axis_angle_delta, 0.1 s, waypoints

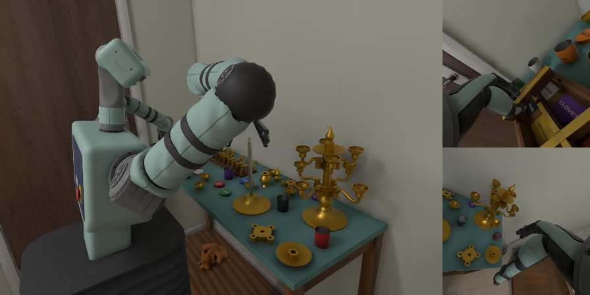R 359 -194 335, 0 -1 -100, 82 -57 1, 81, tips 13 -10 103, 18 89 104, 3 90 105. L 427 724 80, 1 21 -98, -1 -98 -21, 4, tips 13 -30 104, 18 -47 105, 3 -46 105. Base. Camera -63 -774 580, 48 81 -33, 85 -53 -6

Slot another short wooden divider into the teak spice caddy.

right position: 0.0 -0.1 0.0; rotation: 0.31 -0.14 0.94 0.9; thumb: 0.0 0.0 0.0
left position: 0.0 0.1 0.0; gripper: 0.0; thumb: 0.1 -1.3 -0.5; index: -0.1 0.7 -0.3; middle: 0.0 0.6 -0.3
base: 0.0 0.0 0.0
